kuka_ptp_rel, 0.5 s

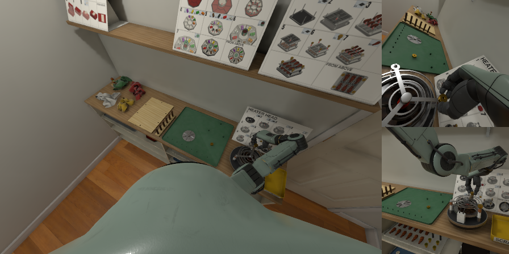R joints 65 37 57 37 -92 -85, 447 -497 1012, 0 0 -100, 93 37 0, 19, tips 19 34 149, 31 73 150, 8 73 150, -14 52 67. Torso joints 839. Base. Camera 101 -7 1807, 56 -5 -83, -10 -100 0

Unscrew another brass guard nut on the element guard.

PTP_REL {A1 -2.42, A2 -13.15, A3 22.05, A4 -11.79, A5 14.45, A6 40.26}
GRIP(31.3)
SET_thumb({thumb_x -0.4, thumb_y -5.0, thumb_z 0.5})
SET_index({index_x -0.1, index_y 9.2, index_z 0.0})
SET_middle({middle_x 0.0, middle_y 6.5, middle_z 0.1})
SET_ring({ring_x 0.0, ring_y -3.5, ring_z 9.5})
